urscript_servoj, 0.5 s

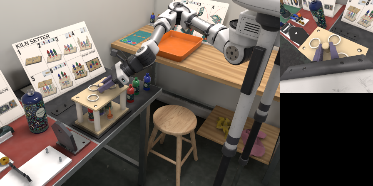R joints 11 100 -98 126 -141 60 83, 593 448 968, 49 64 -59, 80 -60 0, 22. Torso joints 634. Camera -136 999 1564, 56 -60 -57, -72 -69 3
servoj([0.1886, 1.7470, -1.7022, 2.1966, -2.4599, 1.0419, 1.4417])
rq_move(205)
set_torso([0.634])

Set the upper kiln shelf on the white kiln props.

servoj([0.1849, 1.7262, -1.7201, 2.1961, -2.4927, 1.0451, 1.4491])
rq_move(255)
